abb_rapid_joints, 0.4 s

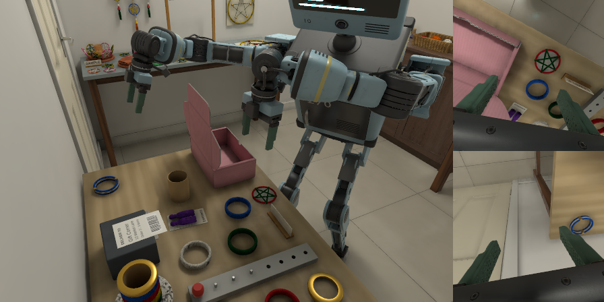R joints 129 74 -79 85 78 -91 35, 559 -564 180, 31 -15 -94, 43 90 0, 89. L joints 136 -4 -84 70 96 -95 56, 521 -98 181, 8 -4 -100, 33 94 -1, 89. Torso joints 311. Base. Camera 1174 229 626, -69 -46 -56, -55 83 0
T_ROB_R: MoveAbsJ [129.4,73.6,-78.6,85.2,78.1,-91.0,35.1], vmax, fine, tool0;
T_ROB_R: g_MoveTo 89.0;
T_ROB_L: MoveAbsJ [135.5,-4.5,-84.2,69.8,96.0,-95.3,56.1], vmax, fine, tool0;
T_ROB_L: g_MoveTo 89.0;
Set_torso [311.3];
Set_base [0.0,0.0,0.0];

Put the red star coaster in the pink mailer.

T_ROB_R: MoveAbsJ [129.4,73.6,-78.6,85.3,78.0,-91.0,35.1], vmax, fine, tool0;
T_ROB_L: MoveAbsJ [135.5,-4.4,-84.2,69.8,96.0,-95.3,56.0], vmax, fine, tool0;
Set_base [0.1,-60.5,8.4];
